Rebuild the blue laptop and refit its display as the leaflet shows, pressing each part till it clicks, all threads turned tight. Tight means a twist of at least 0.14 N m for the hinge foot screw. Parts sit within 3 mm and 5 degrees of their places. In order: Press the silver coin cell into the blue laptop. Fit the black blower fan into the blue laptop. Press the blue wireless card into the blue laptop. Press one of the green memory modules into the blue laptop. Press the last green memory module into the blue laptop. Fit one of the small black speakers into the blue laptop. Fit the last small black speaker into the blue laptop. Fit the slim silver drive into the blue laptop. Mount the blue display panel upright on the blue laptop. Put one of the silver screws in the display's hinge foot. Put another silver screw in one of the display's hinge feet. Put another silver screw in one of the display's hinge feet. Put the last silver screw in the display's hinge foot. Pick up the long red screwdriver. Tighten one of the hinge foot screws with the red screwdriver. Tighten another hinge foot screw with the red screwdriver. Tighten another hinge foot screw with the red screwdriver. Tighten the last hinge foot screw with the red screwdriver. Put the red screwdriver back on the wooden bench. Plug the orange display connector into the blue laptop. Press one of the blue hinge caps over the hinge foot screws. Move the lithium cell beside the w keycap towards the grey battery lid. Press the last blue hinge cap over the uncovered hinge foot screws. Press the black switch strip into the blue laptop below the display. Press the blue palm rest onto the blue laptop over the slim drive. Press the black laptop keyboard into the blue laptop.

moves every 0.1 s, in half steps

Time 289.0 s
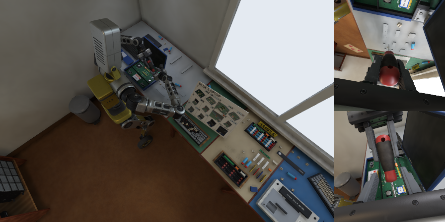C565 R459771467443537573579499561048e507746357 L453767476544572447577499563032e360735524

R542476441 L467492583522476520500
R545484431494506495500 L459492603526470526500
R551498417482516488500e493440413 L456490613528468530500
R554508407474524484500e485430406 L452488615527468534500
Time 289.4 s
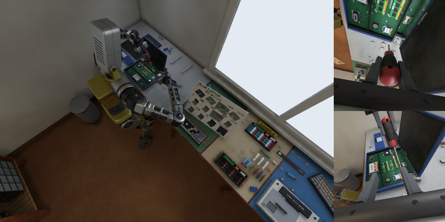C565 R469768452449544574582500557048e505739340 L445766496538587470563499577032e353729524

R556514401470526483500e474434408 L450488617525466536500
R555516396468526485500 L448490617524466537500
R556514394468526485500 L446488616521466537500
R556516394467526487500 L449490605518468538500
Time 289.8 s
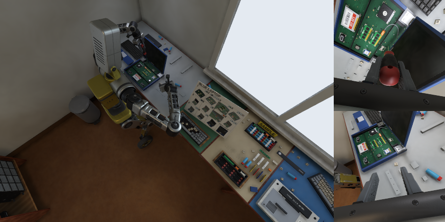C565 R479770433467563571591500542048e497727320 L435763518521597490545499589032e353724524

R556516394466526488500 L456494590514472534500
R558514393465526490500 L469512565510480526500
R556514391465526493500 L484538536504490514500
R556514391465526493500 L494542513
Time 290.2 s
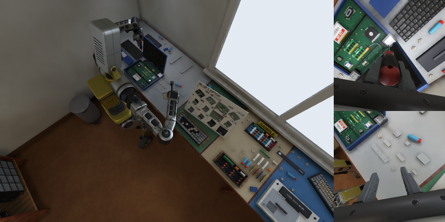C565 R492773410486581558597500523048e485719307 L427764535500600501528499596032e357724525

R556514391464526494500 L498522503
R552510396466524498500 L500504500
R546510404470522499500
R538508423474518500500e478494485
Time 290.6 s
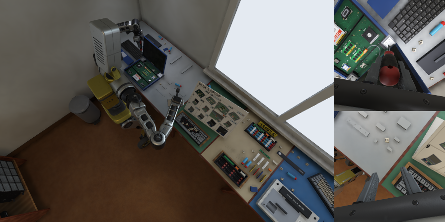C565 R504776385499594535600500503048e476715300 L426769536499600501528499596032e356725525

R528506443480512499500e488502493 Le500492500
R517504465487508500500
R507502485
hold
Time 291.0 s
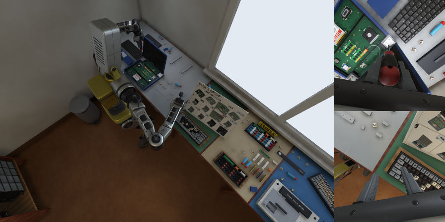C565 R508777377501597526600500496048e474715299 L426768536499600501528499596032e356724525

hold
hold
L494502501500496500507
L489504501500490500500
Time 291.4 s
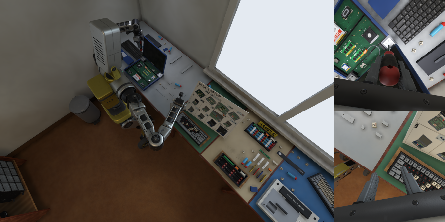C565 R508777377501597526600500496048e474715299 L426769536499600501527499596033e356724525

L486506502501488498500
L489504501501488498500
L489504501500488500500
L489504501500490500500
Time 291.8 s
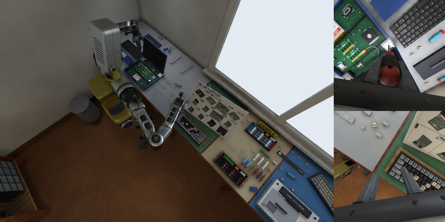C565 R508777377501597526600500496048e475715299 L423770536500600501518499598033e353724524

L492502501500494500500
L497502500
L500504500
L500508500
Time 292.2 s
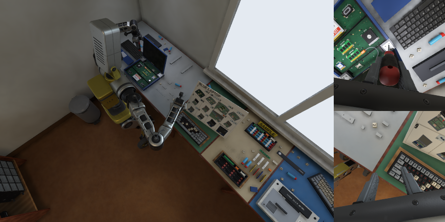C565 R508777377501597526600500496048e475715299 L422771536500600501515499599033e352724524

L500510500
L500510500
L500510500
L500510500500508500500
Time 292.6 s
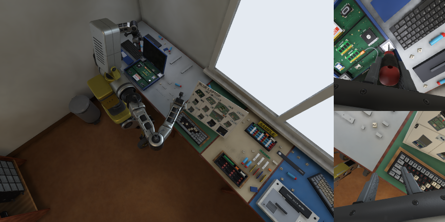C565 R508777377501597526600500496048e475715299 L422772536500600502516498599033e351725524

L500510500500546500500
L500510500500588500500
L502510501500608500500
L502510501497614500500
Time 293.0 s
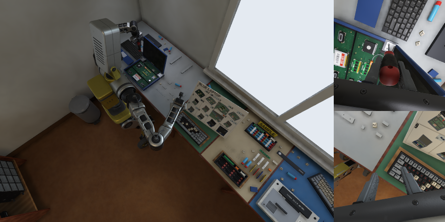C565 R508777377501597526600500496048e475715299 L422772536501600502563498578033e351725524

L502510501497614500500
L500510500498614499500e496498499
L501510498498614499500e497492500
L501510498499616502500
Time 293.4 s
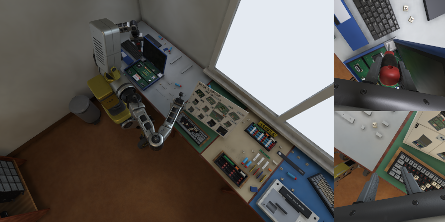C565 R508777377501597526600500496048e475715299 L423772536501600501600499496033e351724524

L501510498499616502500
L501510498497614500500
L501510498497614500500
L501510498499614502500
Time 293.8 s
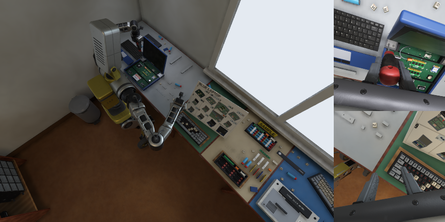C565 R508777377501597526600500496048e474715299 L423773536501600500564499423033e352725524

L500510497499614502500
L498510499497614500500
L498510499497616500500e504496501
L500510497499616502500
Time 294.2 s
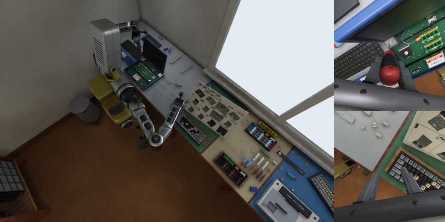C565 R508777377501597526600500496048e474715299 L423773536500600499486499401033e352725524

L500508497499614502500
L498508499499614502500
L498508499499614502500
L497508498499616502500
